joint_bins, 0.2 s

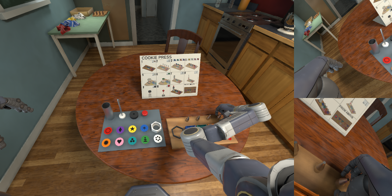R joints 6 45 67 80 -6 -86 -71, 483 -482 783, 1 0 -100, 100 0 1, 20, tips 15 23 124, 15 72 126, 7 44 64, -10 41 58, -22 40 53. L joints 96 77 -40 122 91 -104 19, 322 369 1082, 0 0 -100, -100 0 0, 96, tips 15 12 123, 21 -106 124, 4 -106 125, -13 -107 122, -28 -104 102. Torso joints 530. Base. Camera 112 -6 1391, 68 -6 -73, -8 -100 0

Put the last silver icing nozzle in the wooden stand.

128 128 128 128 128 128 128 93 128 127 128 128 130 128 127 129 132 128 128 130 129 128 130 128 128 128 128 128 128 128 255 128 128 128 128 128 128 128 128 128 128 128 128 128 128 128 128 128 128 128
